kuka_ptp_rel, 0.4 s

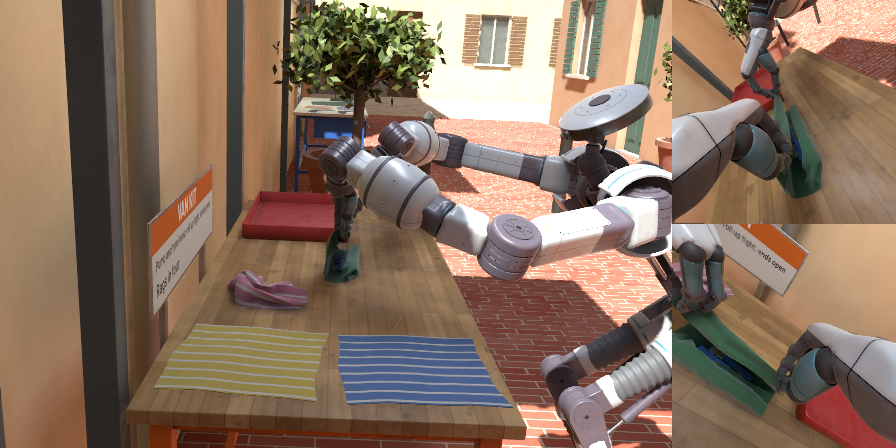R joints 132 35 -82 100 62 -81 61, 848 -53 979, 3 0 -100, 100 6 3, 0, tips 22 53 151, 30 70 154, 6 66 152. L joints 120 36 -60 69 107 -89 -53, 868 173 980, 0 -4 -100, -4 100 -4, 0, tips 22 -52 151, 30 -70 153, 7 -75 155. Torso joints 270. Base. Camera 881 1900 1459, 0 -97 -26, -100 -2 4

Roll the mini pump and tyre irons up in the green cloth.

R: PTP_REL {A1 0.29, A2 -0.57, A3 0.24, A4 -2.21, A5 0.77, A6 0.63, A7 -2.02}
R: SET_middle({middle_x -0.8, middle_y -1.3, middle_z -0.3})
L: PTP_REL {A1 0.97, A2 -1.56, A3 0.05, A4 -3.41, A5 -0.28, A6 -0.99, A7 -1.43}
